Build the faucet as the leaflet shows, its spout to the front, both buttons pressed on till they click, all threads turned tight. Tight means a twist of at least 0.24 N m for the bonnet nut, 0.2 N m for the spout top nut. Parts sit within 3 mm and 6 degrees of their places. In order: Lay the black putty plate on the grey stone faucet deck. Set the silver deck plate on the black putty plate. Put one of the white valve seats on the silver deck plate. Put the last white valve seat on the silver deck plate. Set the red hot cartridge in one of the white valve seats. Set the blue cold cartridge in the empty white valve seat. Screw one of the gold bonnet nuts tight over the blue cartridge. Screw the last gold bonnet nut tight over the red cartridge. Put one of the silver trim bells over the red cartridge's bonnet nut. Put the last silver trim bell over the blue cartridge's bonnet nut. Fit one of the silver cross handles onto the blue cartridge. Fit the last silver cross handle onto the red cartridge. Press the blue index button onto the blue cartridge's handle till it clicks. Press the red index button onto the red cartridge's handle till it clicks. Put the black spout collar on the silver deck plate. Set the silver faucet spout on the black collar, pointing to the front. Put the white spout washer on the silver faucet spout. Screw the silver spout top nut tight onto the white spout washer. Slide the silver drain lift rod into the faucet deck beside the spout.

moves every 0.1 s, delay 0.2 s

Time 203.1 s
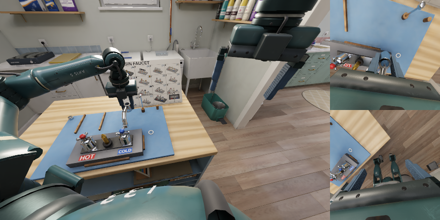C541 R547535307500600500594500467110e601495257 L457582344500600504599499517030e392538305

L468496455
L475506464
L483516475498500500500
L491519487
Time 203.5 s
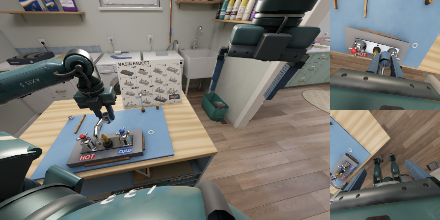C541 R547535307500600500594500467110e601495258 L442579324500600502598500518030e378538285

L497516495
L499509499
hold
L500500500
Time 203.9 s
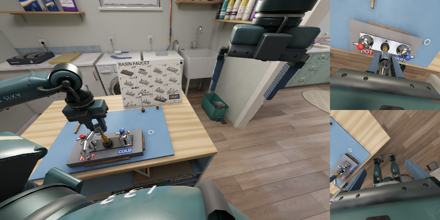C541 R547535307500600500594500467110e601495258 L438586317500600501598500518030e374538276

hold
hold
L500506500
L500513500
L500515500
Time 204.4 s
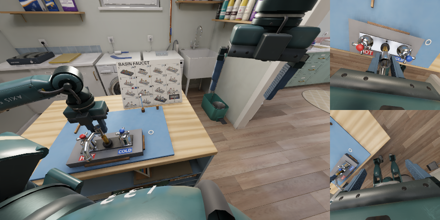C541 R547535307500600500594500467110e601495258 L437587317500600501598500518030e374538276

L501515500
L501520500
L500524500
L500521500
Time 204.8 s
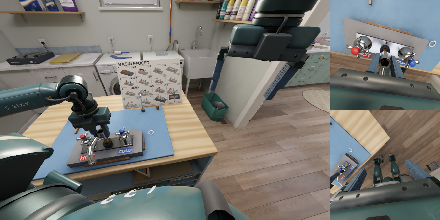C541 R547535307500600500594500467110e601495258 L438594317500600501598500518030e374538276

L500514500
L500507500
hold
hold
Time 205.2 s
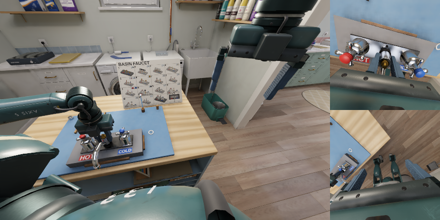C541 R547535307500600500594500467110e601495258 L438603317500600500598500518030e375539276

L500500499500500500510
hold
hold
hold
hold
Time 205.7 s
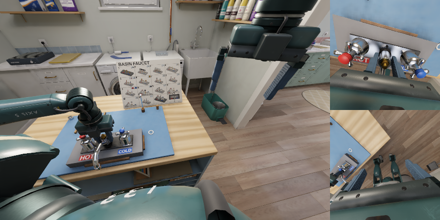C541 R547535307500600500594500467110e601495258 L438603317500600501598500518040e374539276

hold
L500494501
L501485501
L502473501
L505465502500502500504
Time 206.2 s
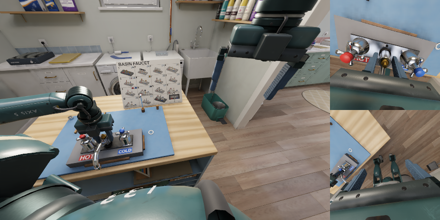C541 R547535307500600500594500467110e601495258 L438601317500600501598500518040e375539276

L516468508499507500500
L527478515499511500500
Re500500501 L539488522500515500500e525499549
L547497525500519500500
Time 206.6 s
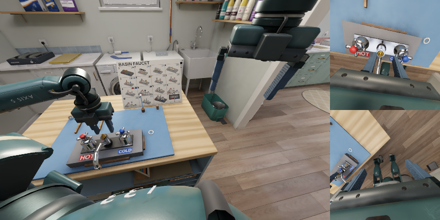C541 R547535307500600500594500467110e602495258 L443588319500600500599500511044e376539280

L551500526500521500500
L550503525500520500500
L549507526500519499500
L546515524500518499500
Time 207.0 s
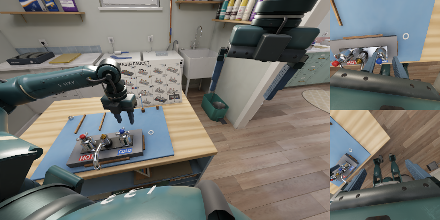C541 R547536307500600500594500467110e601495258 L463586330500600500599500483044e390539303

L536531519501515499500e533507523
L524543512501510499500e522513513
L512546507500505499500
L503544502
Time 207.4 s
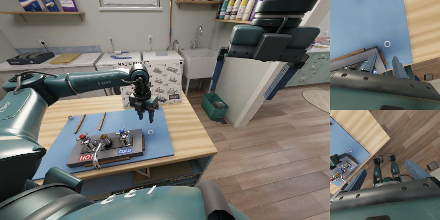C541 R547536307500600500594500467110e601495258 L481595339500600500591500459044e407541317

L499534500501500500500
L499519500
L499509500
hold
